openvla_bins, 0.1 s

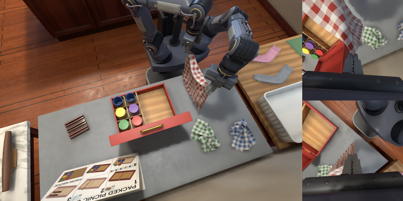R 181 -254 763, 1 38 93, 46 -82 33, 2. L 256 -40 677, -20 57 80, 87 48 -12, 2. Base. Camera 1730, -2 -38 -93

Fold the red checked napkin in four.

128 128 129 128 128 128 0 128 128 129 128 128 128 0 128 128 128
